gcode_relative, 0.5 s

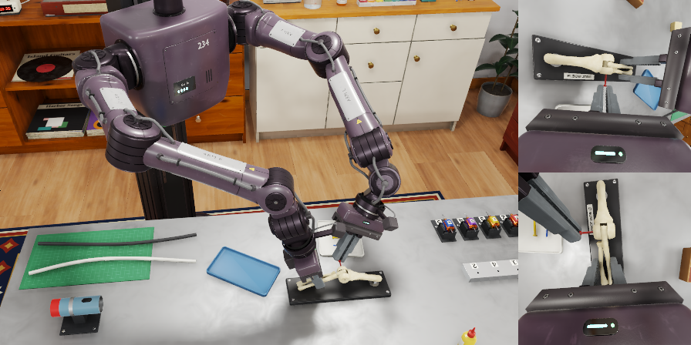R 659 -73 43, 22 29 -93, 80 -61 0, 21. L 659 2 61, -4 -53 -85, -54 -70 46, 5. Camera 1060 -628 927, -56 52 -65, 68 73 0

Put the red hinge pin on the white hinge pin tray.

T1 G91 G1 X-1.0 Y0.8 Z0.2 A0.0 B0.0 C0.0 S15.6
T2 G91 G1 X-19.9 Y15.2 Z0.2 A-0.1 B0.2 C0.1 S0.0
